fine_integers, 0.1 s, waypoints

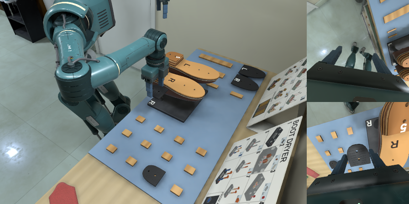R 347 -299 202, 0 0 -100, 56 83 0, 65. L 378 230 279, 1 1 -100, 30 -95 -1, 92. Base. Camera 348 -972 786, -1 72 -70, 100 1 0
34681,-29943,20206,9262,29959,-29,6506,37774,22966,27946,-30985,-4713,-215,9218,0,0,0

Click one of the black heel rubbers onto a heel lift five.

35759,-20858,22550,9152,30032,26,5397,37818,22971,27854,-31096,-4528,-160,9218,4,3,0
